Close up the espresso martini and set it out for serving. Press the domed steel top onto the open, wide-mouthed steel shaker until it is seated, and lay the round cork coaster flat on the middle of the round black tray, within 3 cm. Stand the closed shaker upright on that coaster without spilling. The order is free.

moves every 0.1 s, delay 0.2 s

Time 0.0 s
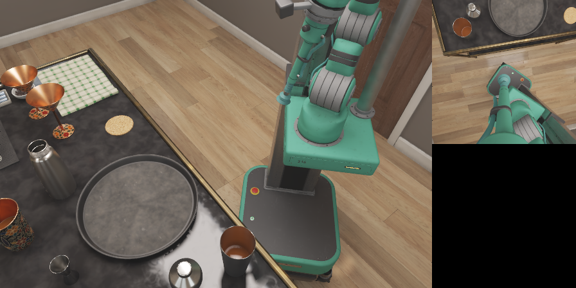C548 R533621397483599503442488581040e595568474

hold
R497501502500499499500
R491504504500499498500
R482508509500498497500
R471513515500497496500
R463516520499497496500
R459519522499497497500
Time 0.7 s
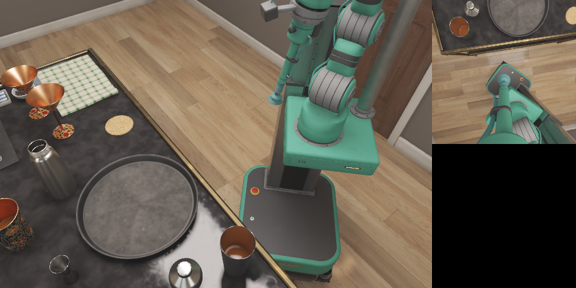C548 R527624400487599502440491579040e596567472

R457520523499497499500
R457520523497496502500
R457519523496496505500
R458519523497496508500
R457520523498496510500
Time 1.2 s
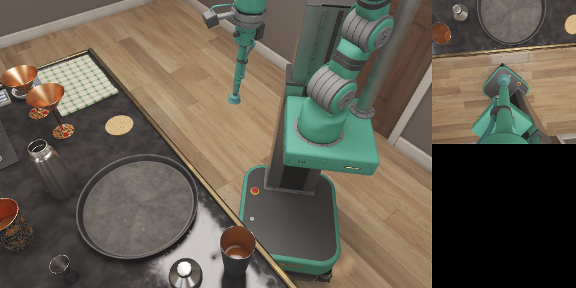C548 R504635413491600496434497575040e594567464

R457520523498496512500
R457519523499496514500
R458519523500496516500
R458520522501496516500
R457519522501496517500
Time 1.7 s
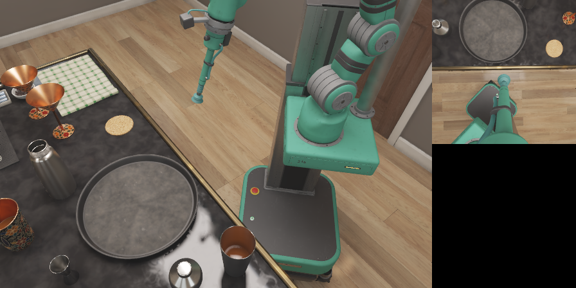C548 R480646426472596491430486570040e593568462

R457519522503497514500
R457519523505497509500
R457520522505497505500
R457520522505497504500
R457519522505497503500
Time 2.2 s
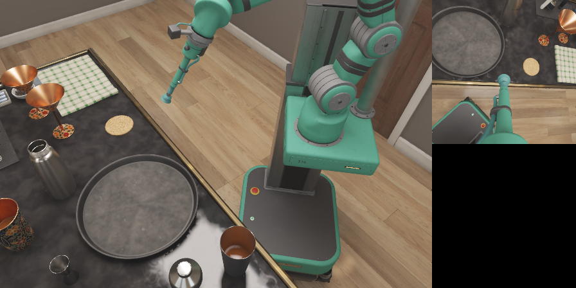C548 R456657439453588492430468564040e588570459

R457520523506497501500
R460519522505497498500
R465516519504497496500
R468515517504498494500
R472515515503498493500
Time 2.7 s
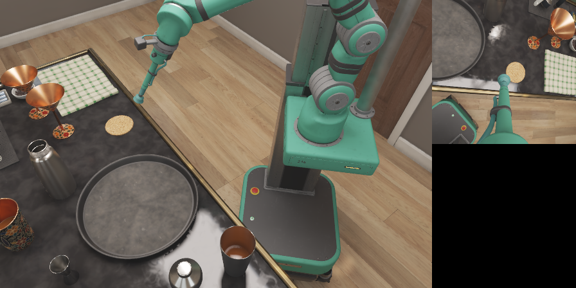C548 R431669453455589497425464556040e558575458

R475516513502498492500
R477515513502499492500
R478519512502498492500
R479522511502498491500
R480524511501498490500
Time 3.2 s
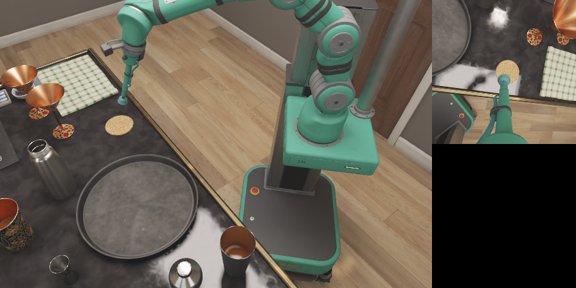C548 R418678460469595500419474552040e538582459

R483526509501498490500
R489528506501498490500
R493528504500498490500
R496523502500498490500
R499516500500498491500
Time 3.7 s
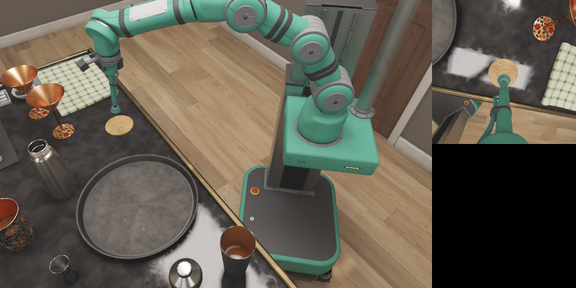C548 R408694465492600500413492548040e510602462

R501507499
R501501500500500499500
hold
R501499499
hold
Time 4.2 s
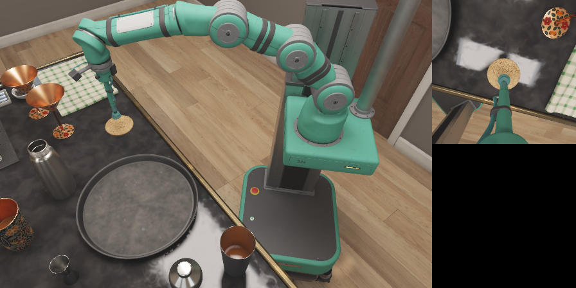C548 R408699466500600500411500546040e504610462

hold
R501498500
R501497499
hold
hold
hold
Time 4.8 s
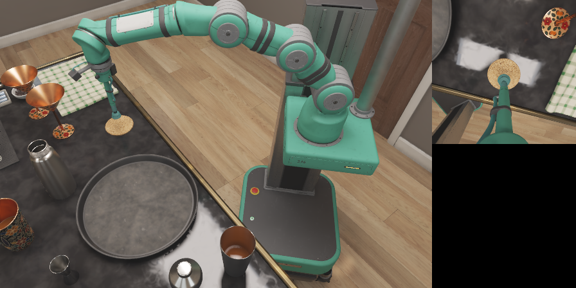C548 R408699465500600500411500546040e504610462

R501502500500500500460
R501506500
R502512500
R502517500
R501516500
R500513500
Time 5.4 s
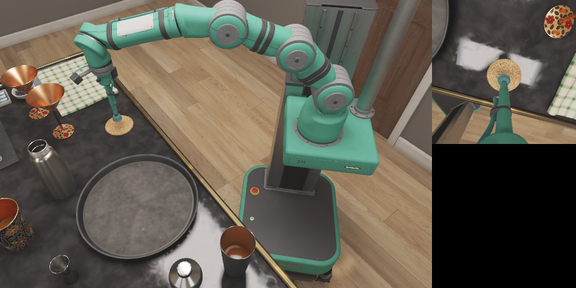C548 R408703465500600500411500546000e503611462

R500511500
R501510500
R501505499
hold
hold
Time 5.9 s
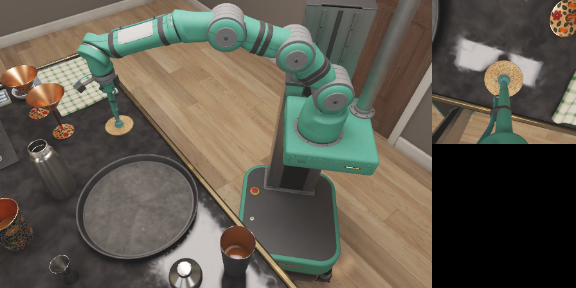C548 R408710466500600500411500546000e502613462

R500496499
R500488499500499501500
R501474496500498505500
R503465490500497509500
R507466482501496510500
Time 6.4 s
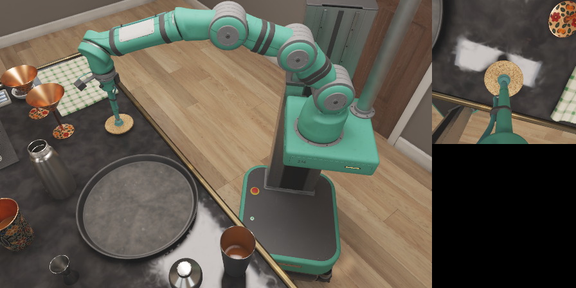C548 R409704465497600500411497545000e505609462

R509473476500496510500
R510479472500496511500
R511485468499496512500
R513490464499495512500
R514494459498494512500
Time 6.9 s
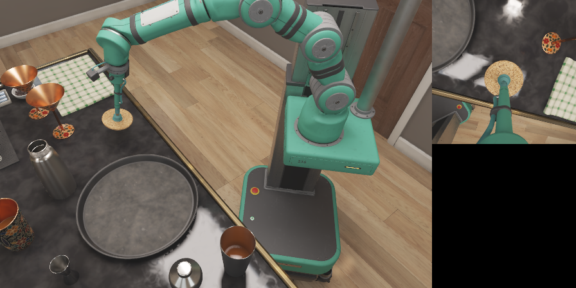C548 R414690451475597499411477538000e525590456

R516497454497493512500
R517500452498493508500
R516500452499493502500
R516501452500493495500
R517501452501493489500
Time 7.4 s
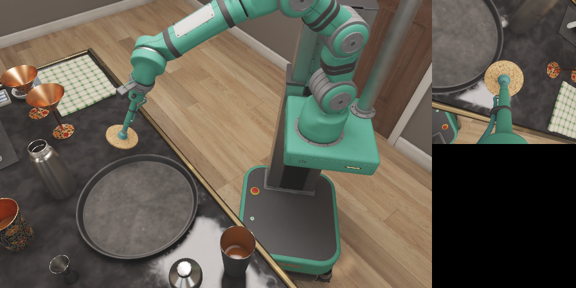C548 R423688429459591493412462529000e541583451

R516501452502493485500
R517502452504493484500
R517506453504493485500
R516510454504494485500
R514519459505496487500
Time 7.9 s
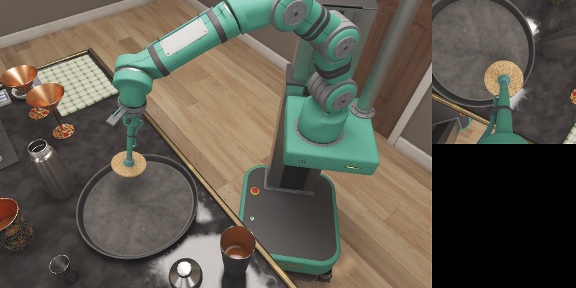C548 R432689402481598494403482515000e534586441

R512529465504496490500
R508532477502497494500
R503531489
R501524496
R500514499
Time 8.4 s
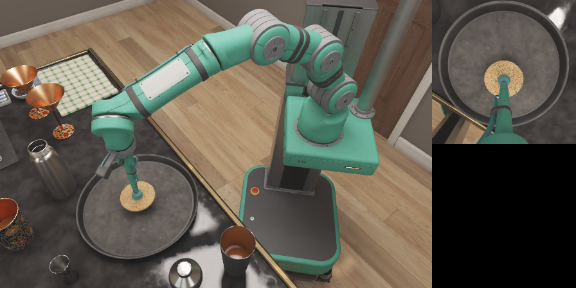C548 R439704384500600500400500507000e521601426

R500508500
R500505500
R499502500
hold
hold
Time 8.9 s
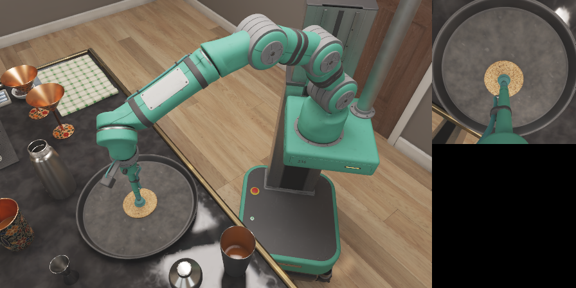C548 R439709384500600500400500508000e520602426

R499500499500500500530
hold
R500498500
R500495500
R500491500
R501485500500500501500
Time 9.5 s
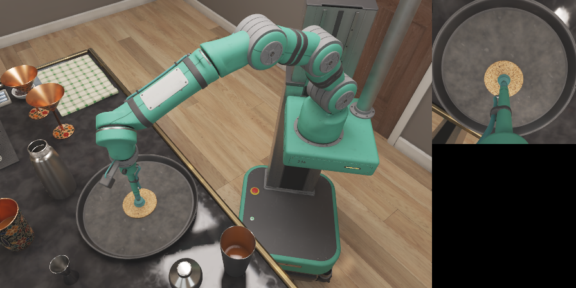C548 R439709384500600500400500508040e520602426

R503474498498500504500
R505464494496499508500
R511460487494498511500e533466510
R517462480493497512500e539466511
R522469472492497512500e541472509
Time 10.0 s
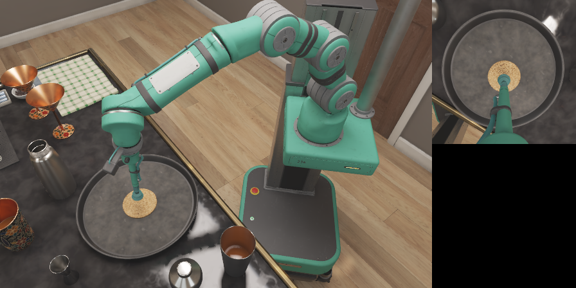C548 R440696382491600495401492507040e527595428

R526478466492497511500e540479508
R529486462492497510500e535485505
R530491461492496507500e527490502
R530495461497496500500
R529497460502496494500
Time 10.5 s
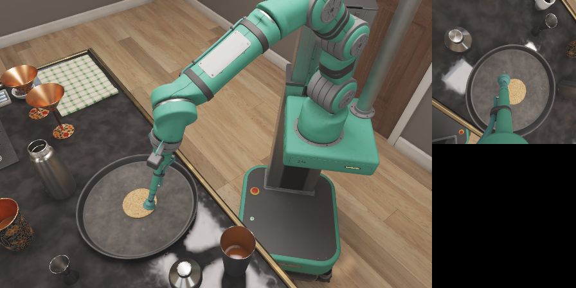C548 R454683364471594480404471504040e548580433

R529500459506496490500
R529500461508497488500
R527504465509497488500
R524506470510497489500
R516508479509498490500
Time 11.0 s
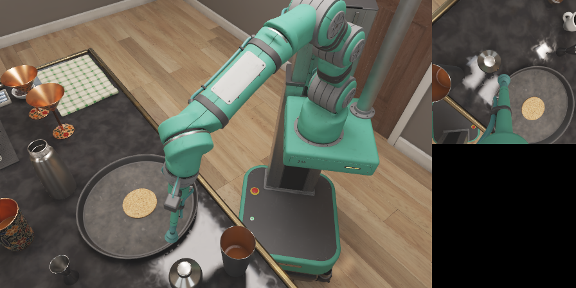C548 R470682342485598487401485496040e548584421

R508509490507498492500
R503506498504498495500
hold
R500498501500500500500
hold
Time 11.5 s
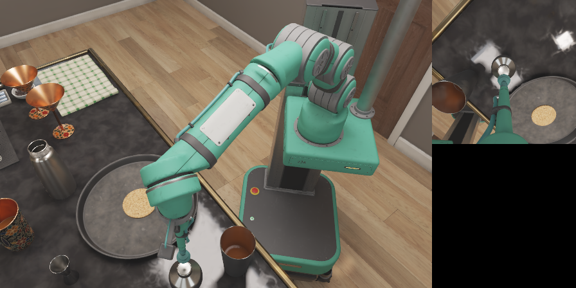C548 R476687334500600500400500491040e539596406

R501500500500500500460
R501504498
R500509495
R500515493
R501519494
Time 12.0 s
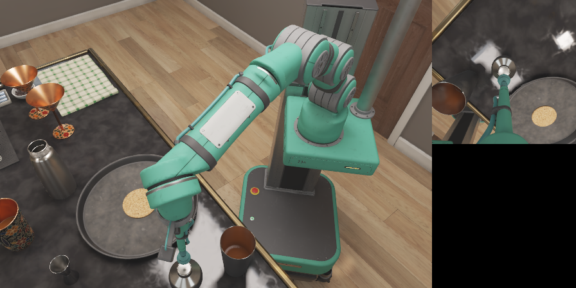C548 R476688333500600500400500491040e539597405

R501517497
R500511499
R500505500
hold
hold
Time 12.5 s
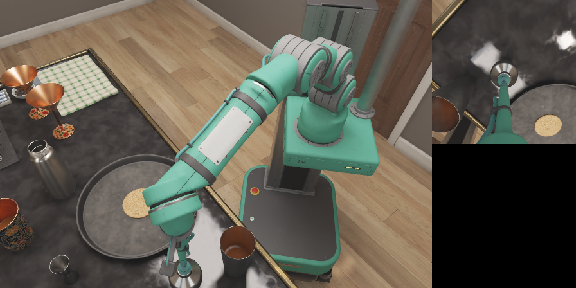C548 R476696331500600500400500491000e537601402

R500501500
hold
R500497500
R499490499
R499477499499500501500
R499466500498500501500
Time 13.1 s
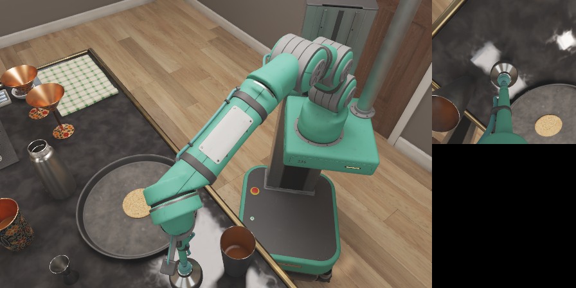C548 R476696331500600500400500491000e537600403

R500457500497500502500
R501453500496500502500
R504451501496500503500
R508453503496500503500
R516457507495500503500
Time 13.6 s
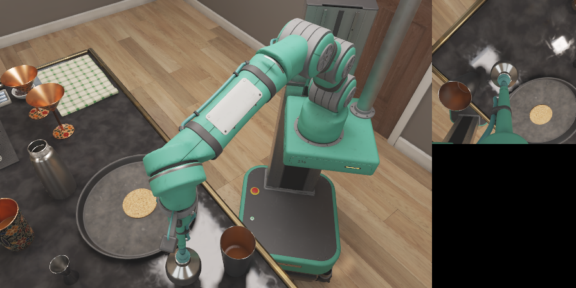C548 R477674331496600494401496491000e543591409

R523462510495500503500
R528472512496500502500
R530485513496500502500
R531492513496500502500
R533495514496500502500
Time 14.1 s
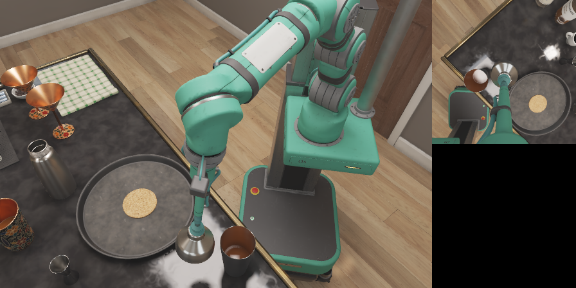C548 R487654336490598486401489492000e555579421

R534500515497500502500
R534503515497500502500
R533504515497500502500
R526506512497500501500
R516508506497500501500
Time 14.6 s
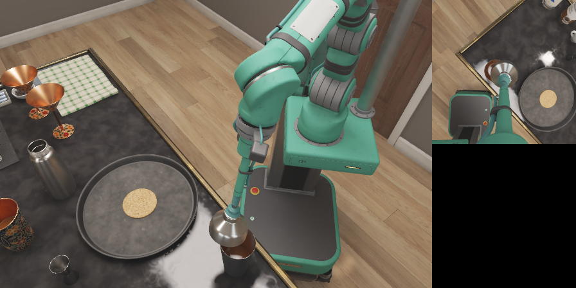C548 R506653344485596478402483493000e572570439

R506507502498500500500
R501503500499500500500
Re502504504
hold
hold
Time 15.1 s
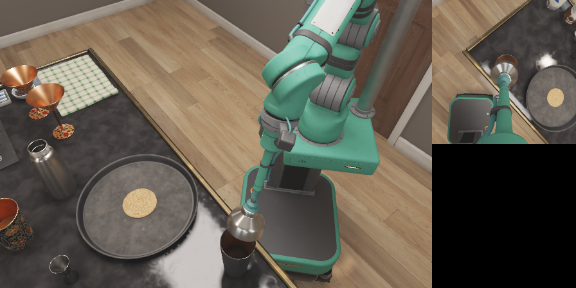C548 R514656348482595473402480494000e579569448

hold
hold
hold
R498501499
R497502498
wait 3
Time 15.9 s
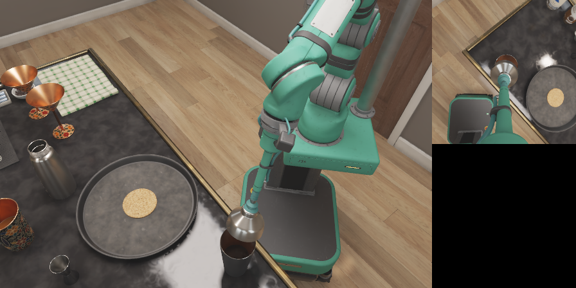C548 R514656348483595473402480494000e578569448

R496505495
R493510490501500499500
R492510489502500499500
R493507490502500499500
R495504492501500499500
